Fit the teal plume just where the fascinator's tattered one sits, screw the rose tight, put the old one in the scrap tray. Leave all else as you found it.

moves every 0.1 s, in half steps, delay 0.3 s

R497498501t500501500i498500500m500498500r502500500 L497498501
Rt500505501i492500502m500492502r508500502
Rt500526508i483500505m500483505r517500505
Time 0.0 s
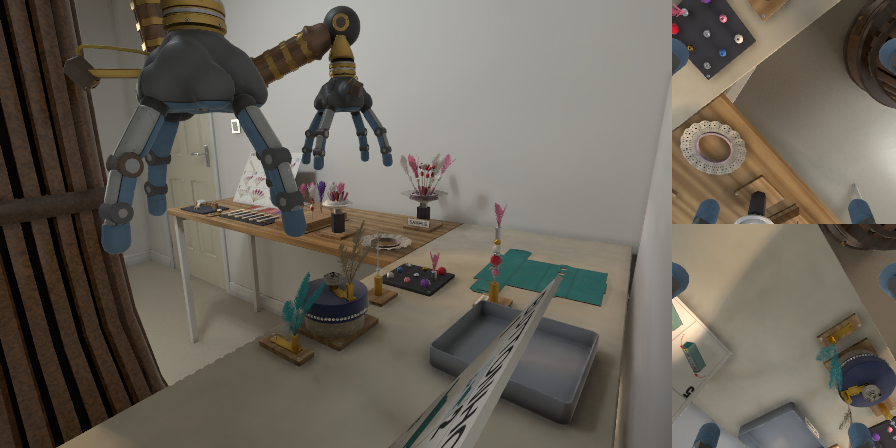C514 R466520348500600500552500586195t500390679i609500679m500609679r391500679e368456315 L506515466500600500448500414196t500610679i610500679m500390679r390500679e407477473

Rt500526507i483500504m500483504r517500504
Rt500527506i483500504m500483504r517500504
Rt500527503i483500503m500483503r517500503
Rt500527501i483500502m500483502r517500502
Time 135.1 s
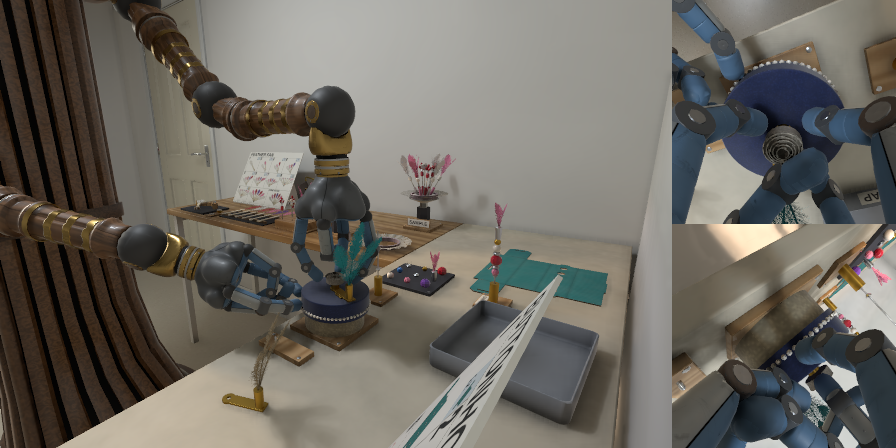C514 R480573403593538502538407500000t500516654i527500678m500476612r477498677e317517423 L499562403500600500527500596000t500535679i532500678m500524633r467500679e428481479

Ri499505500
Ri502505499
Rt500502498i504505499 L499500502
Rt500502499i505505499
hold
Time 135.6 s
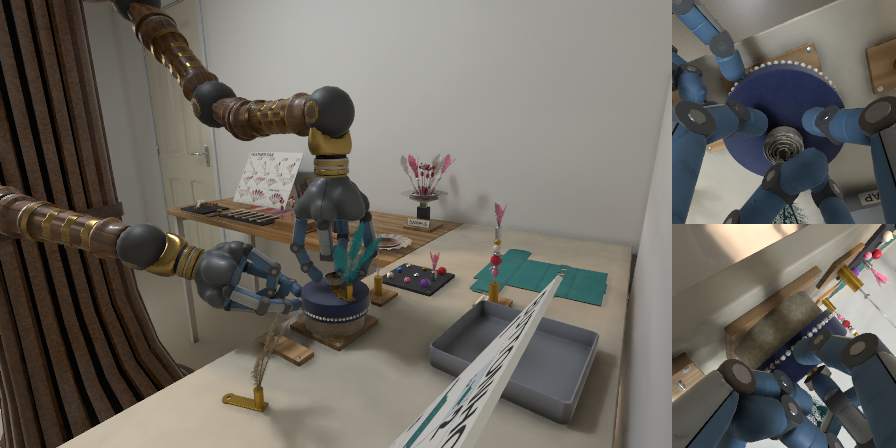C514 R480573403593538502538407500000t500517652i525500680m500476611r477499677e317517423 L499563403500600500527500596000t500535679i532500678m500524633r467500679e428481479

R495496497t500502499i503505501 L499480502
R479494499t500502500i499505502 L498456503
R472494492499504502500t500502500i493503500 L500444512498500499500
R471496479501506503500t500503498i496497501 L502446523496500495500e502516527
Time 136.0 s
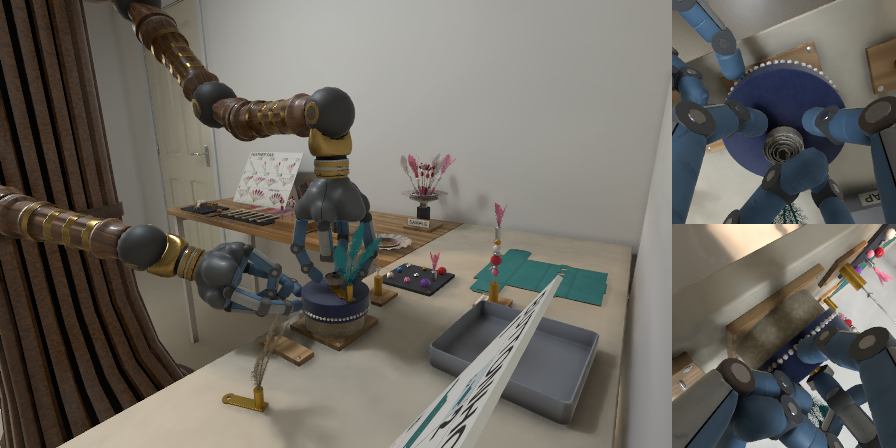C514 R480574402593538502538407500000t500517653i529500677m500476611r477498676e317517423 L499563403500600500527500596000t500535679i532500678m500524633r467500679e428481479

R476496456503512507500t500504495i499496500 L507450545493500488500
R477496436502516511500i501496500 L513456565490500482500
R477496424502518515500t500504495 L514460578488500478500
R477498417502520515500t500503496 L515458581486500477500
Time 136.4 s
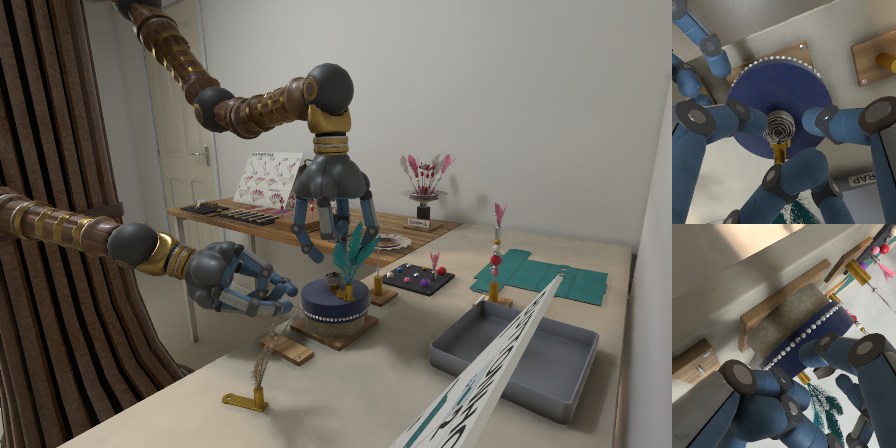C514 R476573399592539499539408499000t500515656i526504679m500476612r477499677e313517425 L500552405502600498527501596000t500535679i532500678m500524633r467500679e428485484

R477496414502522515500 L517458582486500477500
R475498413502522515500 L517458582488500478500
R477496417502520515500 L516460579488500478500
R478496422503520514500t500502498 L515462573488500478500
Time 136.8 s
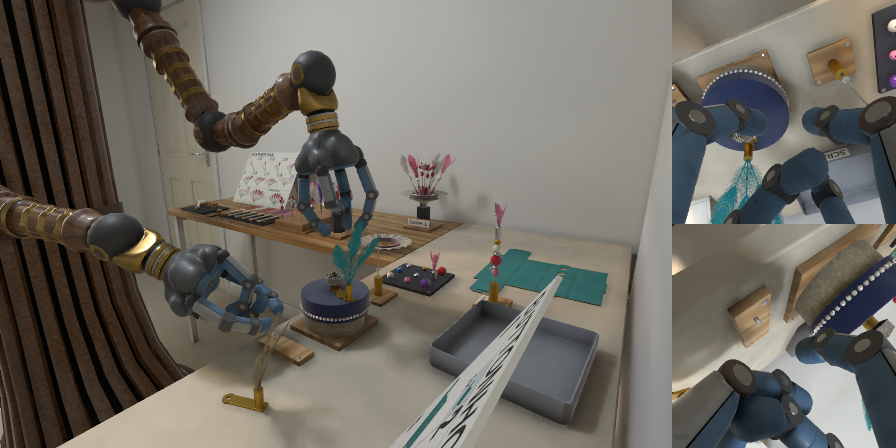C514 R471573383587548488547412492000t500517652i527500679m500476611r477499677e312517425 L504542420518598489527506596000t500535679i532500678m500524633r467500679e419498500

R482496434502518511500t500502499 L512468562490500482500
R486498448501514510500 L510474551492498486500
R491498466500508507500t500502499 L507482533495498490500
R494498487t500502500 L502492515498500496500
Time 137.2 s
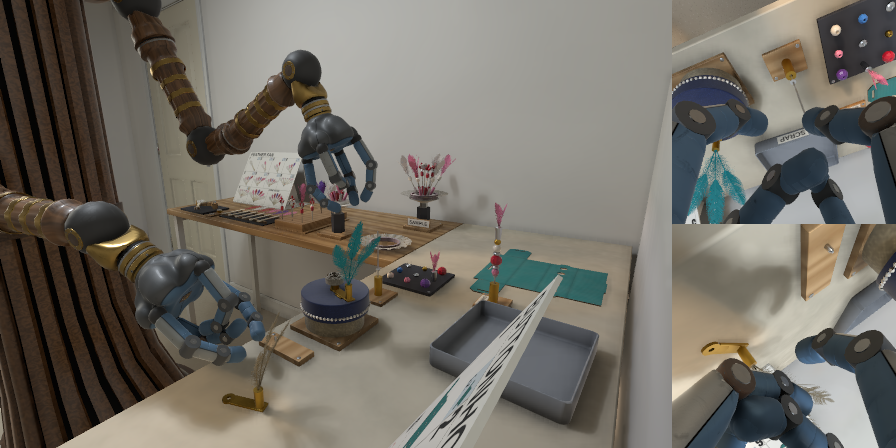C514 R465573363578558476555418482000t500517652i527500679m500476611r477499677e315517422 L508533437534592479529511595000t500535679i532500678m500524633r467500679e408507512

Rt500502500
Rt500503498
Rt500504495
hold
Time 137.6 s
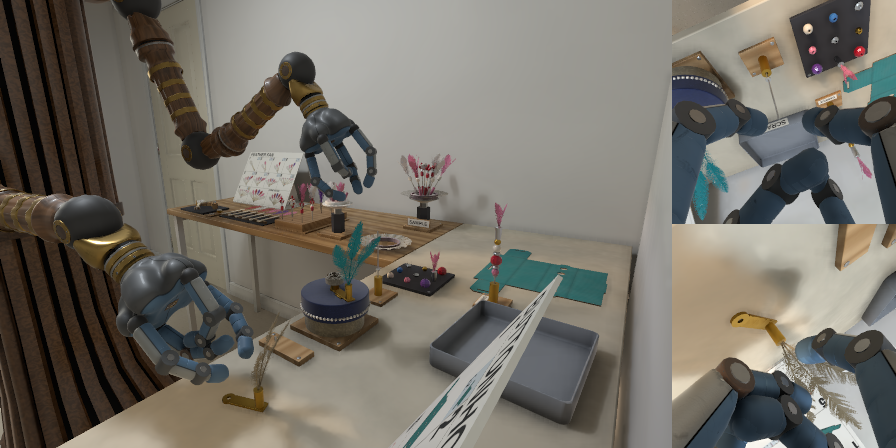C514 R463573355573562472557421477000t500516654i527500679m500476611r477499677e317516420 L510529445541588475530513595000t500535679i532500678m500524633r467500679e403510517

Rt500504495
R500498504t500503496
hold
hold
R501502498
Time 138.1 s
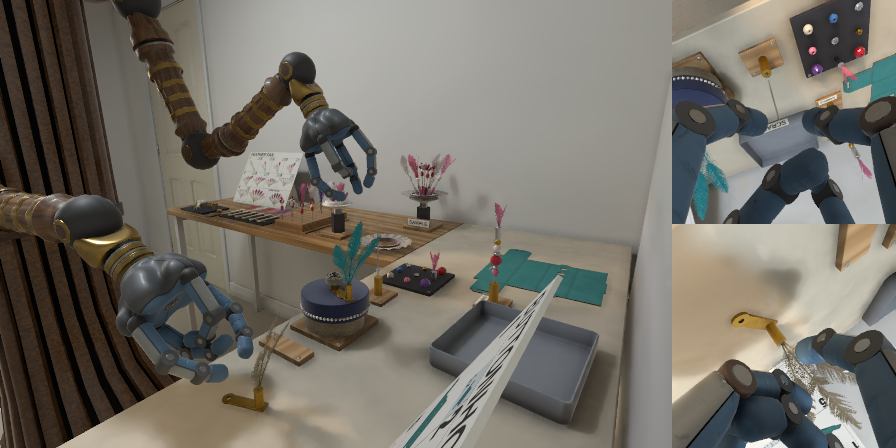C514 R463573355573562471557421477000t500517653i527500679m500476611r477499677e317516420 L510529445541588475530513595000t500535679i532500678m500524633r467500679e403510517

R512516493500498500500t500502498
R523530486500496500500t500502499
R523528486500496500500
R516522489500496500500t500502499
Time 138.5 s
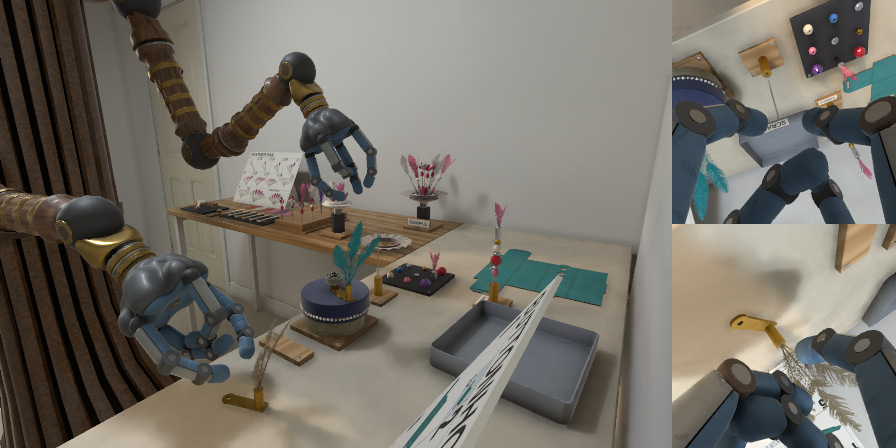C514 R464574356573562472558421478000t500517652i527500679m500476611r477499677e318516420 L510529445541588475529513595000t500535679i532500678m500524633r467500679e403510517

R512516493t500502500 L497498501
R509512496t500502500
R508510498t500503498
R508510498t500504495
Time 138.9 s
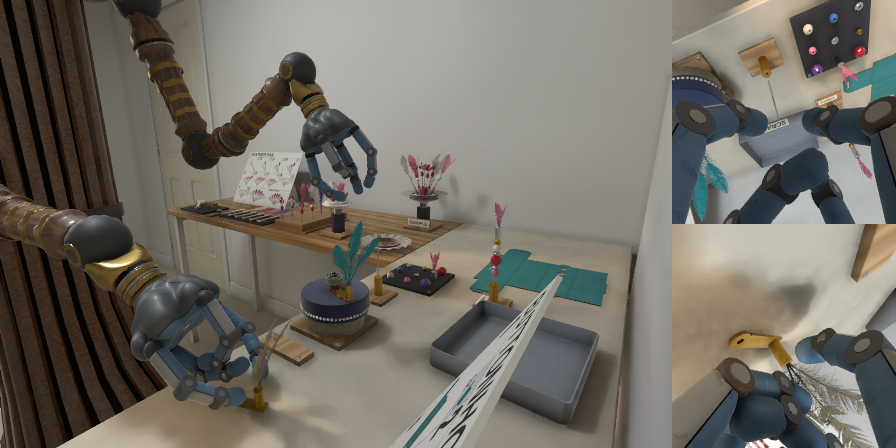C514 R469580353574562474558421479000t500516654i527500679m500475611r477499677e323515416 L510529444541588475529513595000t500535679i532500678m500524633r467500679e403510516

R504506498
Rt500504495
Rt500503496
hold
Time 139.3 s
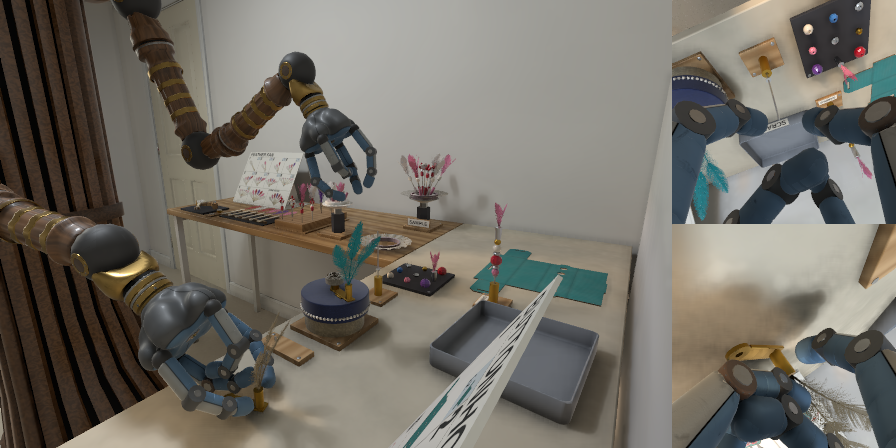C514 R471583352574562474558421479000t500516654i527500679m500476611r477499677e326514414 L510529444541588475529513595000t500535679i532500678m500524633r467500679e403510516

Ri493500500r507501500
hold
Rt500502498i493500500r507501500
Rt500502499i493500500r507501500
Ri493500499r507500499
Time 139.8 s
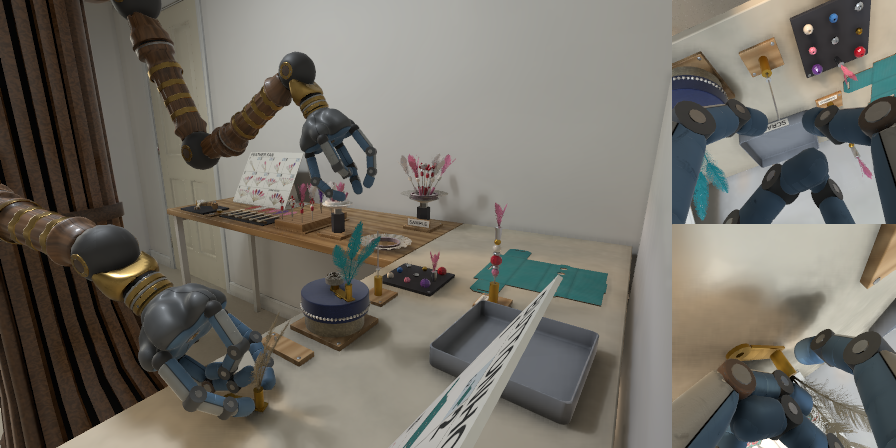C514 R471583352574562474558421479000t500517652i524500679m500476611r480499677e327514414 L510529444541588475529513595000t500535679i532500678m500524633r467500679e403510516

Rt500502499i493500499r505500500
Rt500502500i494500500r503500501
Rt500502500i493500499r506500499
Ri493500499r507500499
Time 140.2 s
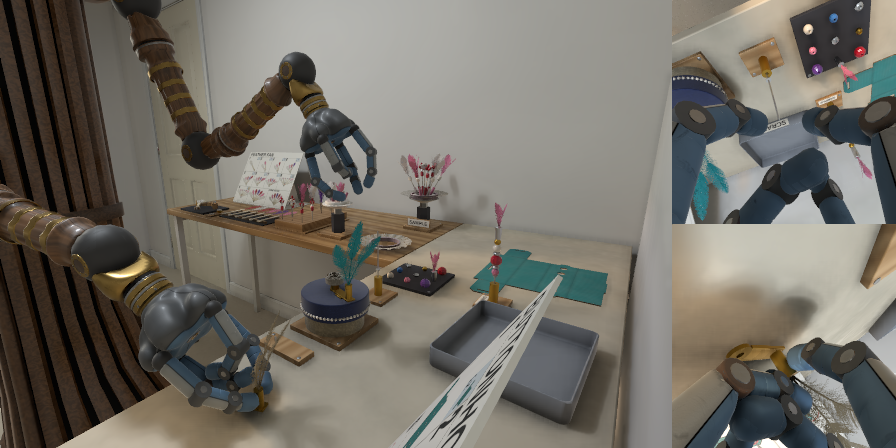C514 R471583352574562474558421479000t500517653i517500679m500476611r487500677e327514414 L510529444541588475529513595000t500535679i532500678m500524633r467500679e403510516

Rt500504495i489499496
Ri487498494
Ri489498494r506499497
Rt500503496i492497495r505499497
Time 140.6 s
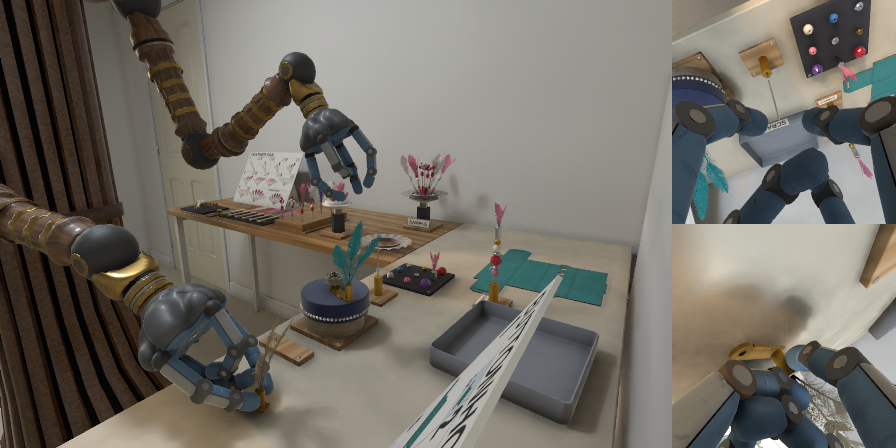C514 R471583352574562474558421479000t500515656i516501682m500476612r488500680e327514414 L510529444541588475529513595000t500535679i532500678m500524633r467500679e403510516

R499498502
R500484500
R501470498500498500500
R506466494500490500500
R512470489500484500500
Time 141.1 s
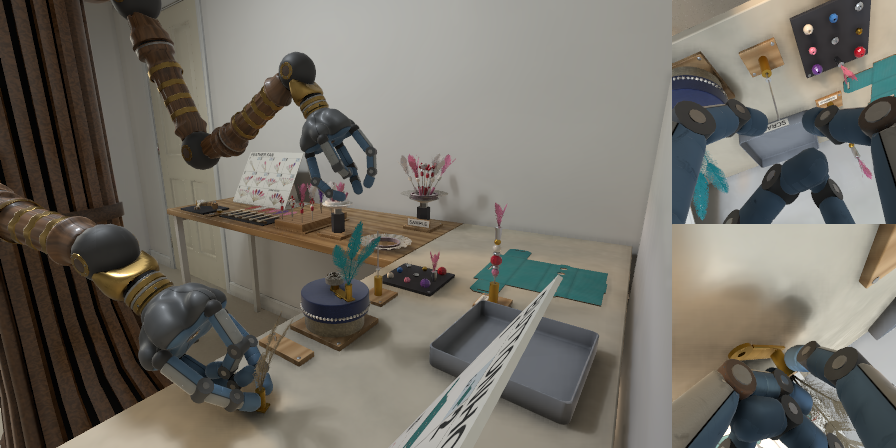C514 R471583352574562474558421479000t500517652i514499681m500476611r487500680e327514414 L510529444541588475529513595000t500535679i532500678m500524633r467500679e403510517

R522474481500476500500
R528476478500468500500e535480442
R529476473501466498500
R527476472501466498500
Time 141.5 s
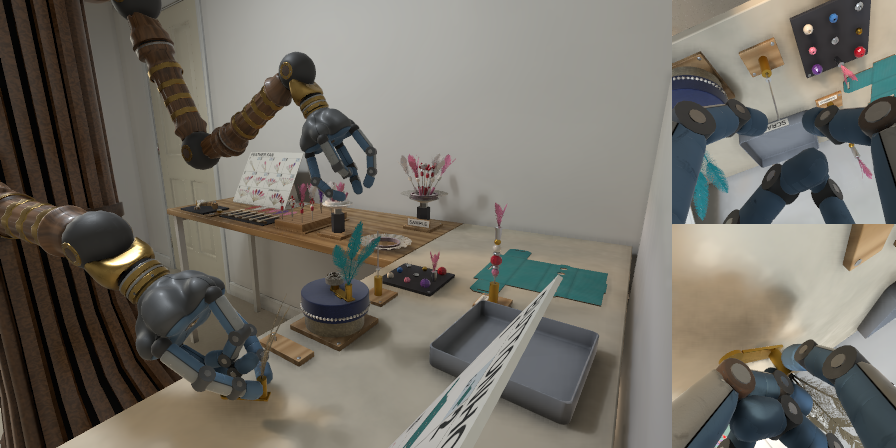C514 R473577351575562479560422483000t500517652i514497680m500476611r486500681e327514412 L510529444541588475529513595000t500535679i532500678m500524633r467500679e403510517

R528476478502468501500
R525478480502472501500
R521480482500476500500
R513484487500480500500
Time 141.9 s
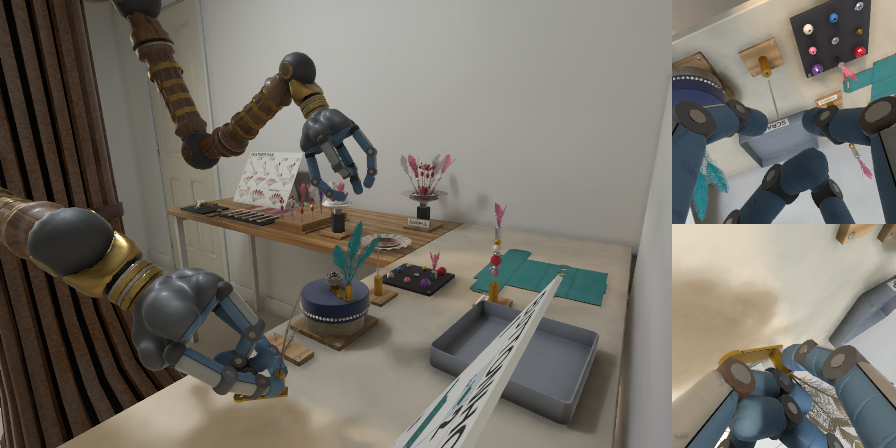C514 R480572346579561498561421499000t500516652i514497680m500476612r486500681e335509399 L510529444541588475529513595000t500535679i532500678m500524633r467500679e403510517

R506490494
hold
hold
hold
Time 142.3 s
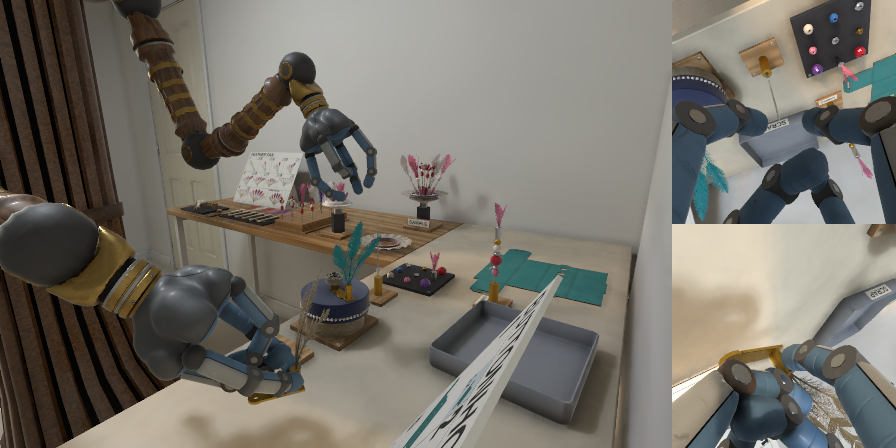C514 R485568342578562513561421510000t500517652i514497680m500476612r486500681e343502389 L510529444541588475529513595000t500535679i532500678m500524633r467500679e403510517

hold
B504499504
B511498510
B519497517
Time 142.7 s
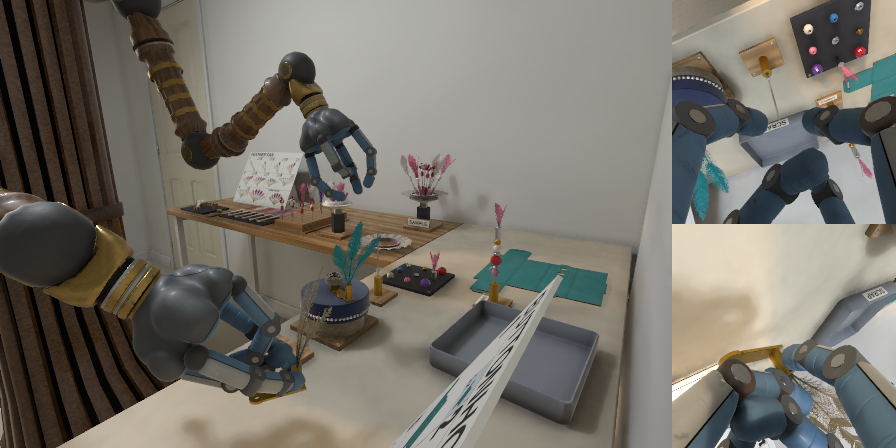C514 R485568342577562514561421510000t500517652i514497680m500476611r486500681e344502388 L510529444541588475529513595000t500535679i532500678m500524633r467500679e403510517

B525496523
B531495529
B537494533
B540494536
